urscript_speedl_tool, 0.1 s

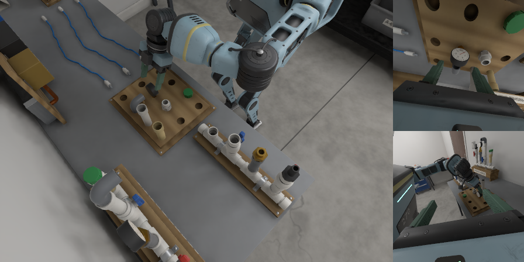R -219 489 871, 43 18 -88, -90 1 -44, 110. L -191 681 543, -32 90 -31, 69 0 -73, 68. Base. Camera 1637, -4 89 45, 100 5 0

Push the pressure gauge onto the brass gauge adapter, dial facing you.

speedl(in_tool([0.000, 0.000, 0.000, 0.00, 0.00, 0.00]), a=5) # right
rq_move(0) # right
speedl(in_tool([0.026, -0.003, 0.101, 0.00, 0.00, 0.00]), a=5) # left
rq_move(104) # left
set_base([0.000, 0.000, 0.00])
